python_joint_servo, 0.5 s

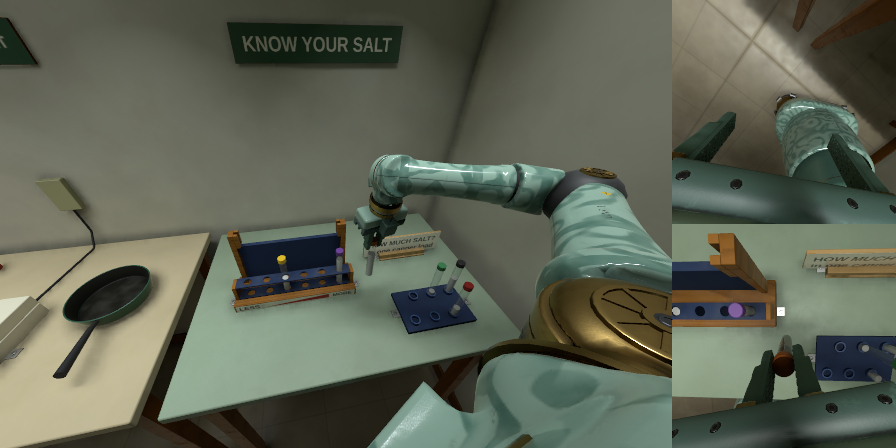R joints 86 81 -82 120 110 -100 85, 413 -396 1029, 19 -5 -98, -24 -97 0, 22. L joints -11 9 -7 119 51 -126 55, 278 239 761, 0 0 -100, 0 -100 0, 110. Torso joints 367. Base. Head -38 37. Camera 125 -53 1418, 63 -49 -60, -61 -79 0
right.servo_j([1.501, 1.411, -1.430, 2.100, 1.913, -1.743, 1.480])
right.gripper.move(0.022)
left.servo_j([-0.195, 0.161, -0.117, 2.077, 0.897, -2.201, 0.960])
left.gripper.move(0.110)
torso.move(0.367)
base.move(0.000, 0.000, 0.000)
head.move(-0.656, 0.643)

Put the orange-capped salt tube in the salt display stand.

right.servo_j([1.592, 1.047, -1.520, 1.889, 1.903, -1.779, 1.649])
right.gripper.move(0.018)
left.servo_j([-0.196, 0.159, -0.115, 2.082, 0.901, -2.208, 0.963])
torso.move(0.365)
head.move(-0.655, 0.644)
